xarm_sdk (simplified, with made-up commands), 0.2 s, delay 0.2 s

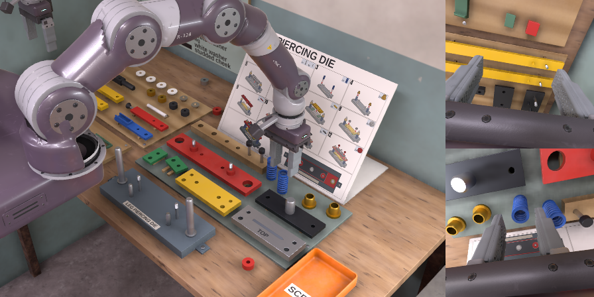R 534 -288 80, 0 0 -100, 1 100 0, 41. L 398 503 163, 0 0 -100, 0 100 0, 94. Base. Camera -303 -929 934, 56 56 -61, 71 -71 0
right.set_servo_cartesian([534.5, -288.0, 79.8, -180.0, -0.1, 179.5])
right.set_gripper_position(368)
left.set_servo_cartesian([397.9, 503.3, 162.7, -179.9, -0.1, 180.0])
left.set_gripper_position(850)
base.move(0.0, 0.0, 0.0)

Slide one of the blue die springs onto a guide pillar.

right.set_servo_cartesian([535.5, -287.1, 78.1, -179.9, 0.1, 179.5])
left.set_servo_cartesian([398.1, 503.3, 162.6, -179.9, -0.1, 180.0])
base.move(0.0, 0.1, 0.0)
